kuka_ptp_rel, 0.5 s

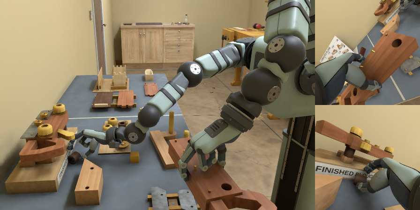R joints 85 -16 38 33 43 39 23, 749 -45 893, 72 8 -69, 58 -62 53, 38, tips 12 14 104, 20 65 106, 6 64 105, -8 34 56. L joints 151 -10 -39 125 -37 3 -10, 472 316 1026, 1 1 -100, -100 -5 -1, 66, tips 13 -2 104, 20 -80 105, 5 -80 105, -9 -36 47. Torso joints 726. Base. Camera 675 746 1357, -22 -90 -37, -97 24 0

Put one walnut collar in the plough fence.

R: PTP_REL {A1 -3.54, A2 0.00, A3 3.46, A4 -5.05, A5 -4.83, A6 1.43, A7 -7.43}
R: GRIP(33.2)
R: SET_thumb({thumb_x 0.1, thumb_y 5.2, thumb_z 0.0})
R: SET_index({index_x -0.4, index_y 3.4, index_z 0.1})
R: SET_middle({middle_x 0.0, middle_y -5.2, middle_z 0.0})
L: PTP_REL {A1 -0.30, A2 0.08, A3 0.11, A4 -0.49, A5 0.10, A6 -0.16, A7 0.29}
L: GRIP(50.9)
L: SET_thumb({thumb_x 0.2, thumb_y 1.0, thumb_z 0.0})
L: SET_index({index_x 1.2, index_y 0.1, index_z -0.1})
